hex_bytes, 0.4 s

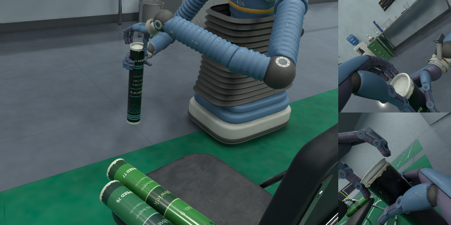R -87 582 1437, 38 -1 -93, -92 -4 -38, 65, tips 10 4 144, 22 84 142, 7 82 143, -10 87 137. L -105 511 1450, -21 93 30, 74 35 -57, 87, tips 15 10 141, 23 -92 142, 6 -92 142, -10 -93 138. Camera 1080, 3 50 86, 100 -7 0

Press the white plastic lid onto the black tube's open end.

8007FF80480280080093080080080080080080080080080080080080080380681B7FD804807413800800800800800800800800800800800800
